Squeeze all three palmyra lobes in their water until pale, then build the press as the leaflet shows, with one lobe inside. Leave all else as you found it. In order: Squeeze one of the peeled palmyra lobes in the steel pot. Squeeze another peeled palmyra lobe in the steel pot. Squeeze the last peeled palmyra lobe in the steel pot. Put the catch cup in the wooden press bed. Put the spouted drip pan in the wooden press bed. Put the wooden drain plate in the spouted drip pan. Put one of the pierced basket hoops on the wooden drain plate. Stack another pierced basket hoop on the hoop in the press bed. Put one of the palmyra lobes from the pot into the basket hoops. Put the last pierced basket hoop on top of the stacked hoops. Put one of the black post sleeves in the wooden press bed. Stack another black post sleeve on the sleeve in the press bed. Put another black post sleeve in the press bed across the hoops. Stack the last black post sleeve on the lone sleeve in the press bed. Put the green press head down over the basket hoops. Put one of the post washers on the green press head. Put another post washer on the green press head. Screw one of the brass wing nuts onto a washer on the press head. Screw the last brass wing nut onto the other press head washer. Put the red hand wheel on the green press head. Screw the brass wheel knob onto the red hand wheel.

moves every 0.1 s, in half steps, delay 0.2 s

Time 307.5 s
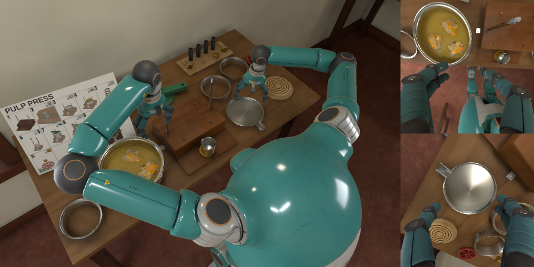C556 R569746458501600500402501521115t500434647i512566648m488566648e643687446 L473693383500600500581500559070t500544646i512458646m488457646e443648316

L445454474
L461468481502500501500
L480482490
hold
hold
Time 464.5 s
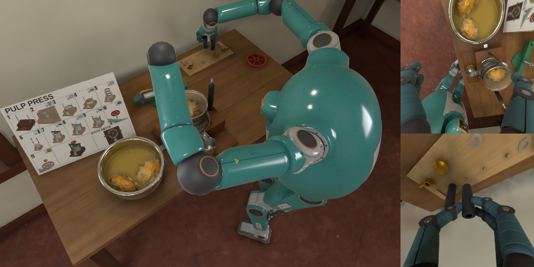C556 R525744562495587549401501489014t500484645i512515646m488516647e601678533 L489682386500600500464500593126t500588637i512413639m488413639e511641316

R502400499t500511496
R500448500
R498494501i500493498m500488496
R498526501t500512496
R500534500
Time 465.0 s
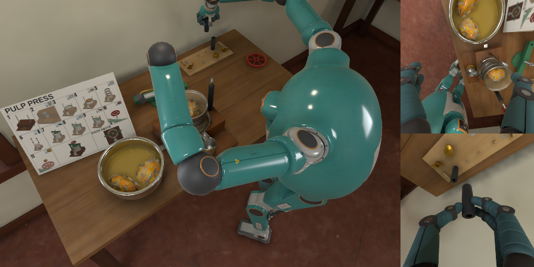C556 R524724562495587549401501489014t500484645i512515646m488516646e602669533 L489682386500600500464500593126t500588637i512413639m488413639e511641316

R500518500t500512495
hold
hold
R500500500498500501500 B502502504
B506508515
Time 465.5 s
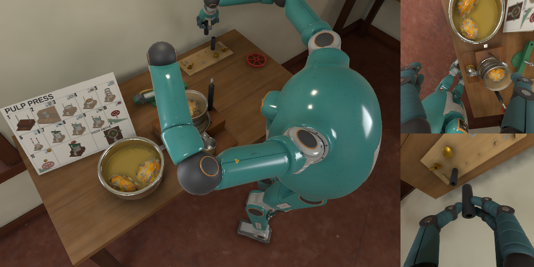C556 R525728562495587549401501489014t500485645i512515646m488516647e602671533 L489682386500600500464500593126t500588637i512413639m488413639e511641316

B512517530
B517524544
B521530553
R496500497502500499500 B522532557
B521530554
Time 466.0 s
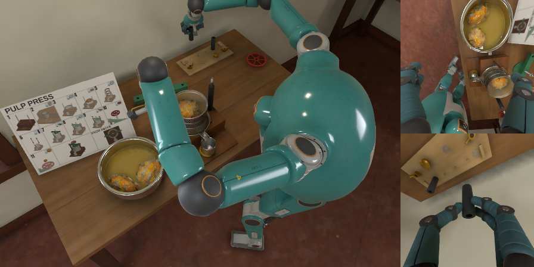C556 R495728543489588547403500477014t500485645i512515646m488516647e576671524 L481682364500600500453500588126t500588637i512413639m488413639e511641298

B517525547
B513519535
B507510519
hold
hold
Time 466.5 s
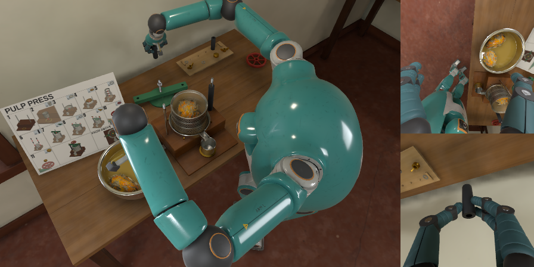C556 R461728515482587546407501462014t500485645i512515646m488516647e544671509 L474682336500600500440500580126t500588637i512413639m488413639e515641275

hold
hold
Rt500511496i500493497m500487495
hold
hold
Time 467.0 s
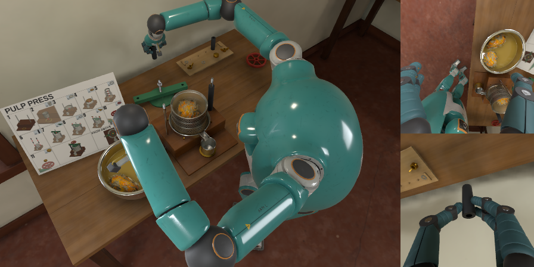C556 R462728516482587545407501462014t500485645i512515646m488516647e545671509 L475682337500600500440500580126t500588637i512413639m488413639e515641276

hold
hold
hold
R503476487500504500500
R506448474498508500500
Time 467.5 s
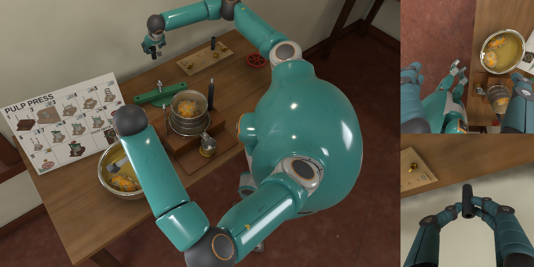C556 R462728516482587545407501462014t500484645i512514646m488516646e545671509 L475682337500600500440500580126t500588637i512413639m488413639e515641276

R506418459498510500500
R508400451498514499500
R508390442498514499500
R510390442498516499500
R510388442498518499500e475438465
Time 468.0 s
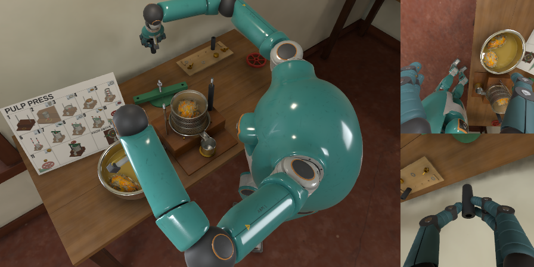C556 R464706505487588545404500472014t500484645i512514646m488516646e541663506 L475682337500600500440500580126t500588637i512413639m488413639e515641276

R511392437498518499500e479418458
R514406422498520499500e481410449
R515428405498522499500e481414441
R518458390498524499500e478426436
R519480380498524499500e478430429
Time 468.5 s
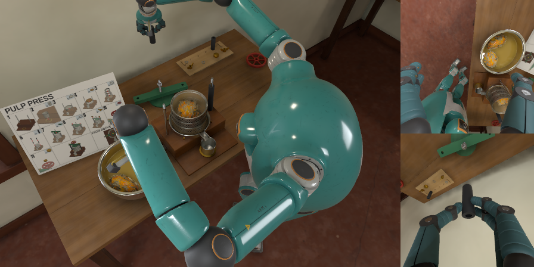C556 R468681486496589545401500490014t500484645i512514646m488516646e535643494 L475682337500600500440500580126t500588637i512413639m488413639e515641276

R520498375500526498500e478436421
R522498373500526500500
R522502375500526500500
R521514377501526498500
R519518380501528498500
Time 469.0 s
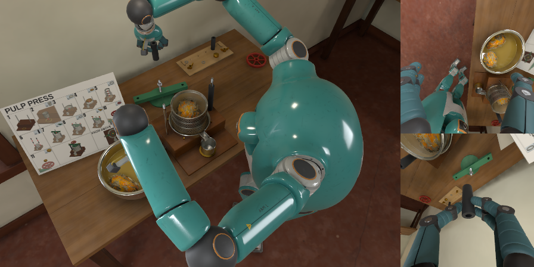C556 R474679453507589545401501514014t500484645i512514646m488516646e528630474 L475682337500600500440500580126t500588637i512413639m488413639e515641276

R522526381501526498500
R520532392502524500500
R518534407502522500500i500494498
R514530431502516500500
R509520452502510500500e518452432
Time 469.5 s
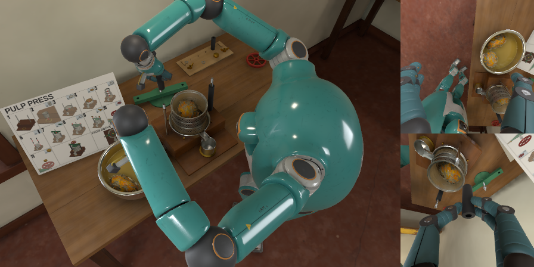C556 R480686423518588545407501536014t500484645i512514646m488516646e518634453 L475682337500600500440500580126t500588637i512413639m488413639e515641276

R504510474500506500500e535428434
Le498504500
hold
hold
hold
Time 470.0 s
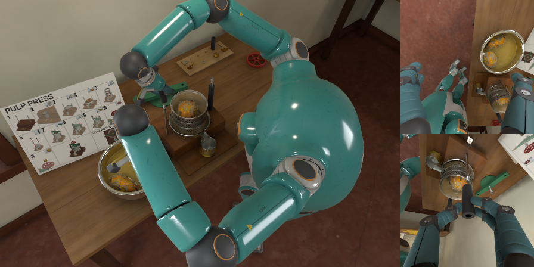C556 R481689417521587544409501541014t500484645i512514646m488516646e521627443 L475683337500600500440500580126t500588637i512413639m488413639e515642276

hold
hold
R500500500
R500500500
hold
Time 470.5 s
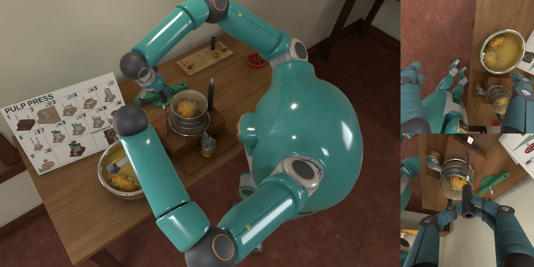C556 R481688417521587544409501541014t500484645i512514646m488516646e522627443 L475682337500600500440500580126t500588637i512413639m488413639e515641276

hold
Ri500495498m500486494
R500504500499500502500
R500508502495500503500
R500510502493500504500
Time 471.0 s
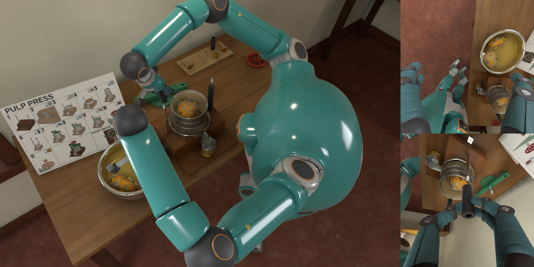C556 R481689417520588544409500541014t500484646i512514646m488515646e522626443 L475682337500600500440500580126t500588637i512413639m488413639e515641276

R499510502493500504500e505494513
R499510502497500503500
R500510500499500502500
R500510500499500502500
R500510500
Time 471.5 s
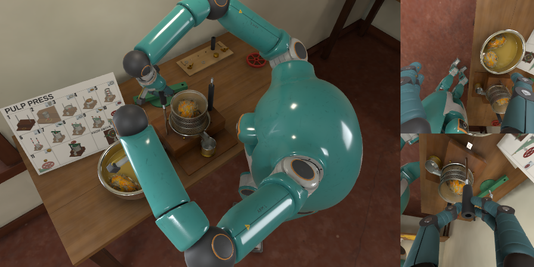C556 R481691417517590540409499541014t500484646i512514646m488515646e522626446 L475682337500600500440500580126t500588637i512413639m488413639e515641276

R500510502
R500510500
R500510500
R500510500
hold
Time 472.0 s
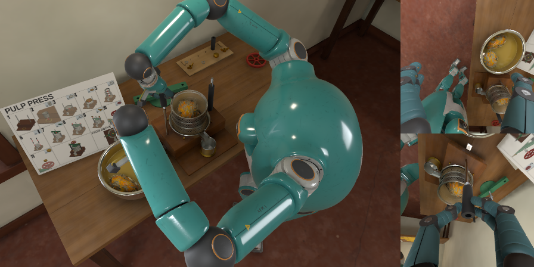C556 R481694417517590539409499541014t500484646i512514646m488515646e522626447 L475682337500600500440500580126t500588637i512413639m488413639e515641276

R500502500
hold
hold
R500524500
R500548500
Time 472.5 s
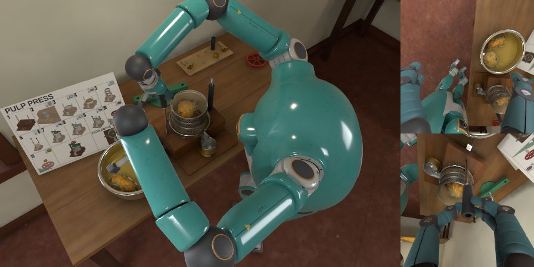C556 R481695417517590539409499541014t500484646i512514646m488515646e522627447 L475682337500600500440500580126t500588637i512413639m488413639e515641276

R498568500
R498574499e484526496
R500580500
R500580500
R500582498
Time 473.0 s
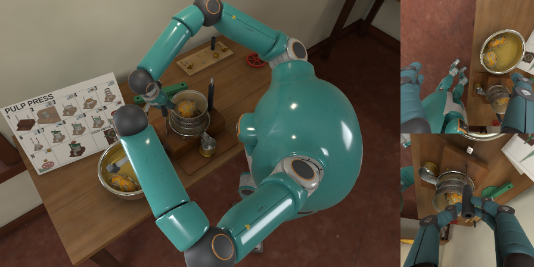C556 R481712417517590539409499541014t500484646i512514646m488515646e518634447 L475682337500600500440500580126t500588637i512413639m488413639e515641276

R498580499
R498576499e485534489
R500572498
R500558498
R498544499
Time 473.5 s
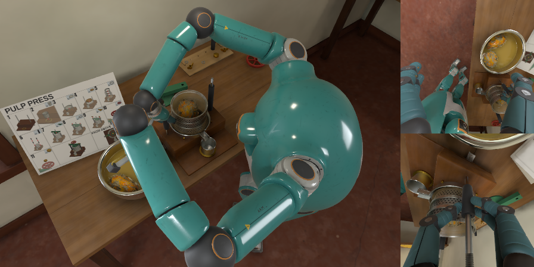C556 R481733417517590539409499541014t500484646i512514646m488515646e513644445 L475682337500600500440500580126t500588637i512413639m488413639e515641276

R498532499
R500524498
R500512498
R498504499
hold
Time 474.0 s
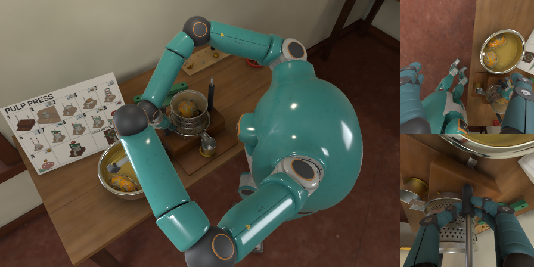C556 R481741418517590539409499541014t500484646i512514646m488515646e511649444 L475682337500600500440500580126t500588637i512413639m488413639e515641276

Rt500512495i500496499
R498500500
hold
hold
hold
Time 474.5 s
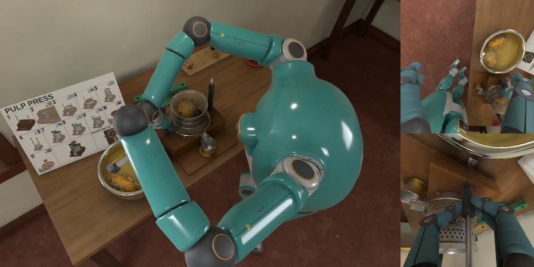C556 R481741418517590539409499541014t500484646i512514646m488515646e511649444 L475682337500600500440500580126t500588637i512413639m488413639e515641276

Rt500510496i500497500m500489496
Rt500504499i500499500m500495499
R500502498t500499500i500501500m500501500
Rt500498500i500502500m500502500
Rt500497500i500504500m500503500
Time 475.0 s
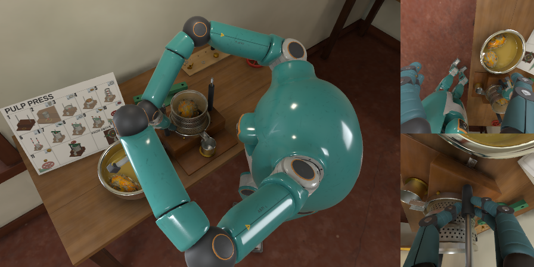C556 R481741417517590539409499541015t500483646i512514646m488516646e511649444 L475682337500600500440500580126t500588637i512413639m488413639e515641276

Rt500496500i500505500m500504500
Rt500489499i500511500m500511500
R500498500
Rt500493500i500508501m500507500
hold
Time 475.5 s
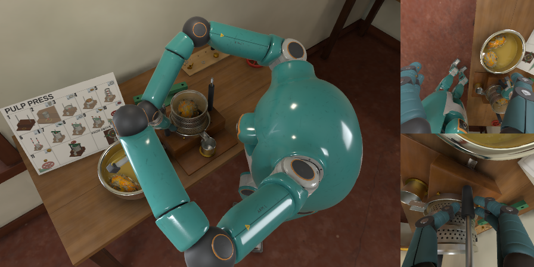C556 R481742417517590539409499541034t500473645i512523646m488525646e511650444 L475682337500600500440500580126t500588637i512413639m488413639e515641276

hold
hold
R500498500i500501500
R497486495
R495470487
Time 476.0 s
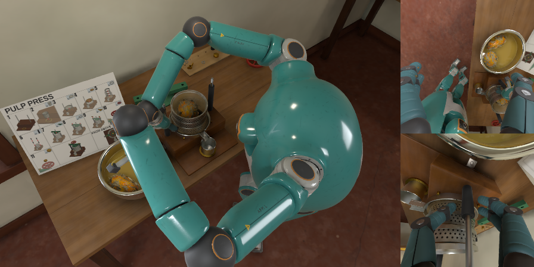C556 R481741417517590539409499541040t500471646i512527647m488528646e511649444 L475682337500600500440500580126t500588637i512413639m488413639e515641276

R493454479
R490448478
R491454480
R494466485
R498480492
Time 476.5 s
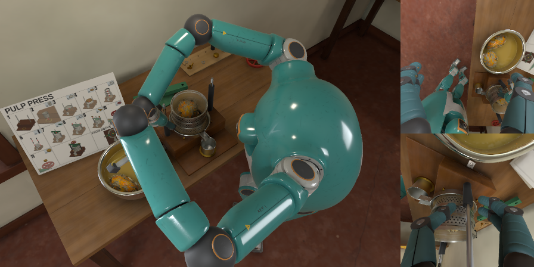C556 R479730413517591539409499541040t500471646i512528647m488528646e512645442 L475682337500600500440500580126t500588637i512413639m488413639e515641276

hold
hold
hold
hold
hold
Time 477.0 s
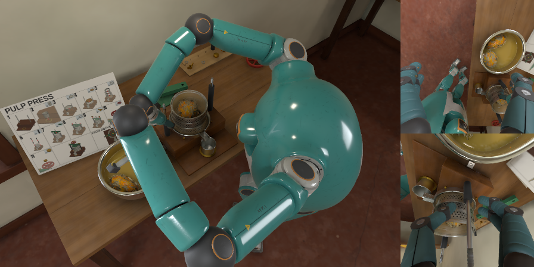C556 R478728411517590539409499541040t500471646i512528647m488528646e512644441 L475682337500600500440500580126t500588637i512413639m488413639e515641276

R498502500
hold
hold
hold
R500478500500496500500t500496500i500504500m500504500e508482498
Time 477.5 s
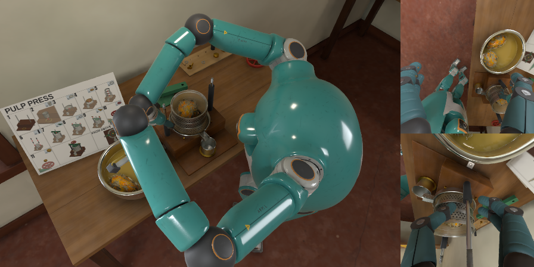C556 R478728412517590539409499541040t500471646i512528647m488528646e512645441 L475682337500600500440500580126t500588637i512413639m488413639e515641276

R500450500498490500500e513466503
R502420500498482500500e523448511
R502406501498476500500
R500390502498474500500
R503390505498472500500
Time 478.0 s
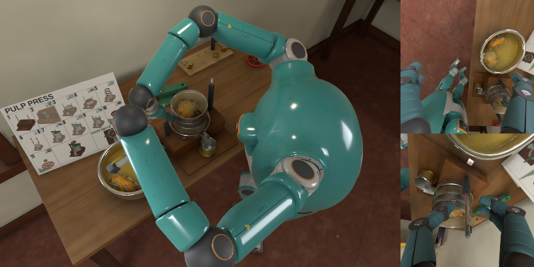C556 R478713412512591540404499530047t500467646i512531647m488531646e517635443 L475682337500600500440500580126t500588637i512413639m488413639e515642276

R517406525499462502500e540440537
R529426548500450502500
R539456566500444502500
R547490579502442501500
R549502587507444502500e560484607
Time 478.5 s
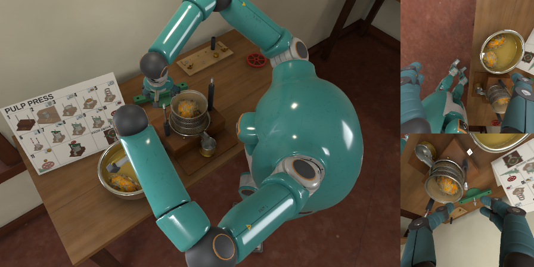C556 R483691421495591540400498491048t500467646i512532647m488532646e528621457 L475682337500600500440500580126t500588637i512413639m488413639e515641276

R552510590509448504500e565492601
R544530578511454501500e550506584
R534540560511462501500
R525544541508472500500
R517534527506482500500
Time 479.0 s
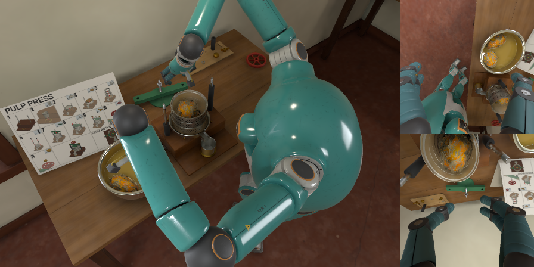C556 R495696441474588539415498447048t500467646i512532647m488532646e542620481 L475682337500600500440500580126t500588637i512413639m488413639e515641276

R507518513502490500500
hold
R500500500500500500500
hold
B500500499
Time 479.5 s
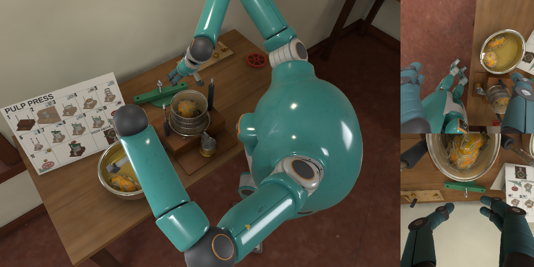C556 R497701445470587538420500439048t500467646i512532647m488532646e543623486 L475682337500600500440500580126t500588637i512413639m488413639e515641276

B502503493
B506508480
B511514465
B515519452
B519523442
